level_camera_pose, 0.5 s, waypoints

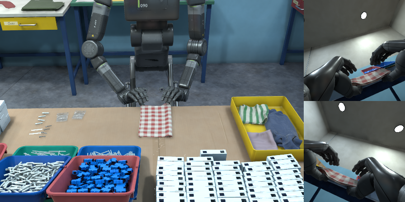R -37 808 1255, 49 19 -85, 1 -98 -21, 44, tips 15 17 125, 21 77 126, 4 76 125, -12 75 122, -27 79 109. L 48 805 1255, -43 19 -88, -1 98 22, 44, tips 15 -17 125, 21 -75 125, 4 -77 125, -12 -75 121, -28 -78 109. Base. Camera 808, -1 53 85, 100 1 0
R491702564549519415501402479044t500500500i500500500m500500500r500500500l500500500 L512701564457519412499598522044t500500500i500500500m500500500r500500500l500500500 B500500500

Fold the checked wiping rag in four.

R491701564549520415501402478037t500504500i500495500m500497500r500498500l500497500 L512701564457520412498597523036t500495500i500504500m500503500r500505500l500507500
